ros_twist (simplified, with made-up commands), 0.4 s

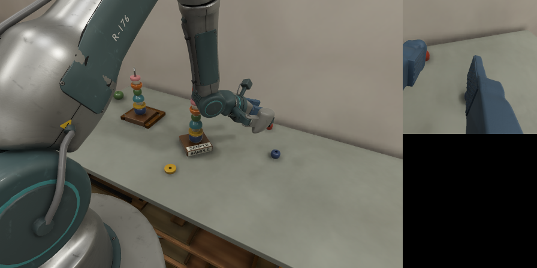R 669 -177 957, 71 -58 -40, -64 -77 -1, 54. Base. Camera -17 -240 1352, 73 32 -60, 42 -90 4

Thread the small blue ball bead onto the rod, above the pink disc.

twist: {linear: {x: -0.017, y: -0.127, z: -0.190}, angular: {x: -0.02, y: 0.00, z: -0.36}}
gripper: {position: 0.054}
cmd_vel: {linear: {x: 0.000, y: 0.000}, angular: {z: 0.000}}
